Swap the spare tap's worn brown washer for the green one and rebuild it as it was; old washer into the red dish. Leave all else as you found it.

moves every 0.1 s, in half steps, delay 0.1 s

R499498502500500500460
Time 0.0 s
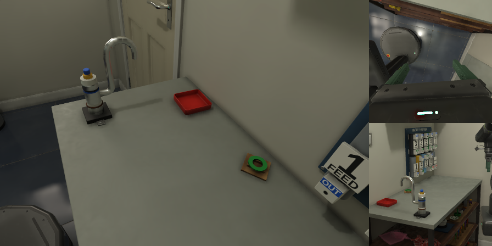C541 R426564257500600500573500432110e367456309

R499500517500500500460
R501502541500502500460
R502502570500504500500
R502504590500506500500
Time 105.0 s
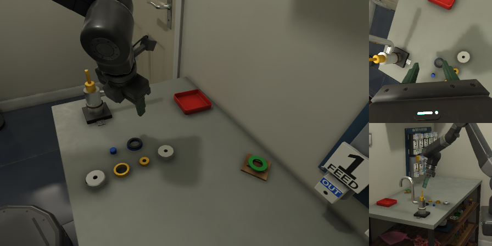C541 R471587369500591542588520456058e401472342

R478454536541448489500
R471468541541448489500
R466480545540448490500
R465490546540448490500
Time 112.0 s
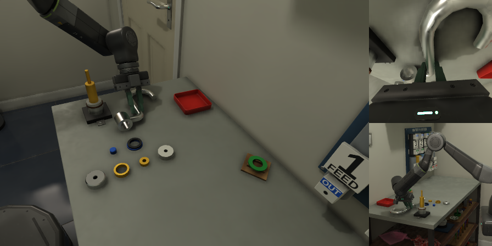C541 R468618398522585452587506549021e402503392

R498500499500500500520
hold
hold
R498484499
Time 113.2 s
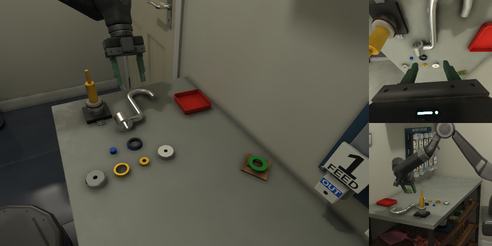C541 R465587398523585453587504550063e391484382

R412442491504500498500
R402468491504500498500
R403490489
R422520491503500500500
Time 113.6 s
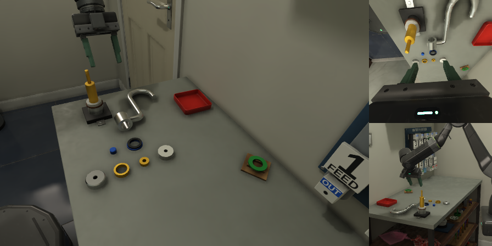C541 R447574396525586456586501550063e376470374

R454554495
R478582499
R493600500
R497600498
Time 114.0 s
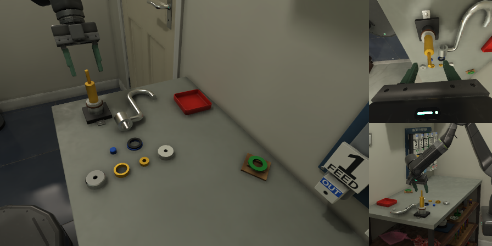C541 R435585395525587457586500550063e373470377

R500586497
R500564497
R498542499
R498524499
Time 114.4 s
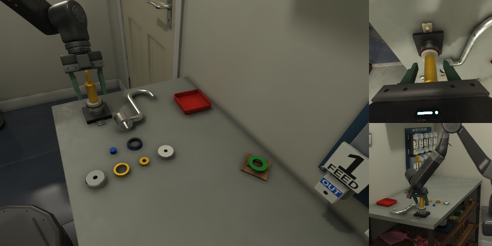C541 R435604395525587457587500550063e379479386

hold
hold
hold
R498498499500500500480
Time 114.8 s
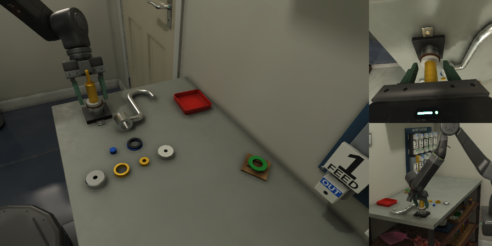C541 R435607395525587457587500550063e380481387

hold
hold
hold
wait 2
R501486498
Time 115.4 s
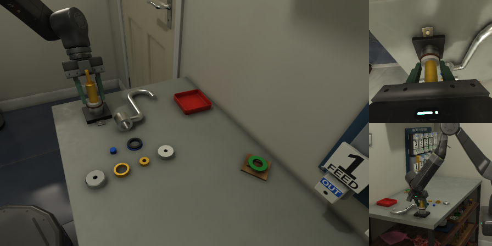C541 R435607395525587457587500550045e380481387

R501462498500500500496
R498438499
R498420499
R498414499
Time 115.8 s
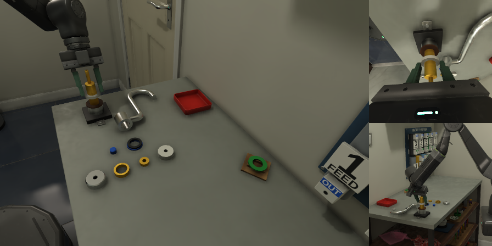C541 R435598395525587457586500550045e378477384

R500412497
R499414494
R500414493
R504430475
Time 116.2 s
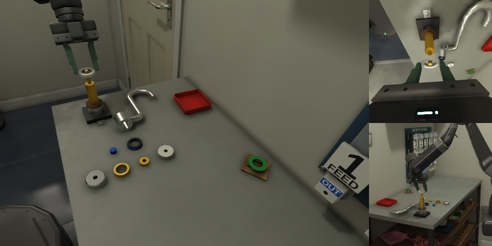C541 R435579395525587457586500550045e371468374

R509454449
R514476422
R517490405
R519502396
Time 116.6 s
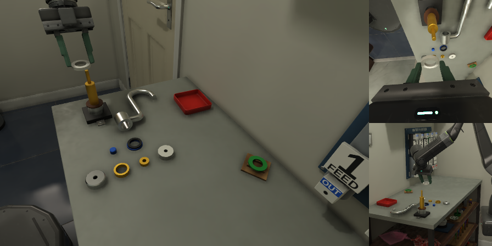C541 R438570382525587457586500550045e368462364

R519510396
R518524401
R516540406
R515560418
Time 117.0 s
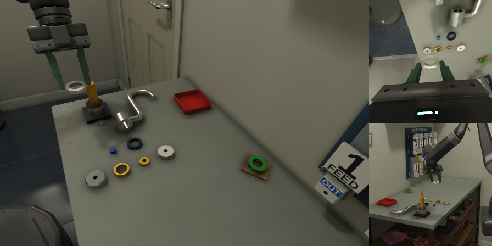C541 R442574360525587457587500550045e369459355

R511578436
R507592458
R504600475
R500602487
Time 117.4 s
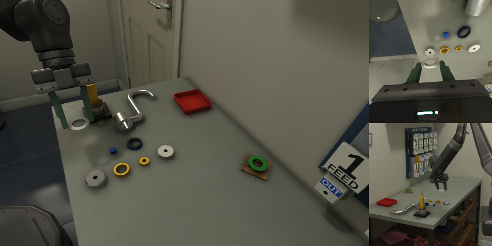C541 R445592348525587457587500550045e381464355

R498602496
R497590500
R497570500
R497550500
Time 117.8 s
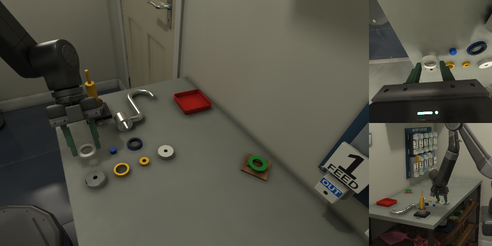C541 R445613347525587457587501550045e397476362

R498534499
R498518499
R498506499
hold
